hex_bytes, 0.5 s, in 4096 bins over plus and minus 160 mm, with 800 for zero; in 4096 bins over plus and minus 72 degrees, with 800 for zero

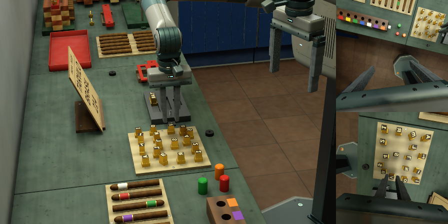R -15 849 1529, 0 100 0, -99 0 -17, 26. L 294 595 1265, 0 100 0, -51 0 86, 128. Base. Camera 921, -1 48 88, 100 3 0

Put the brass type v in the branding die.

7F380080C800800800CBD7FE8047FE800800800000800800800
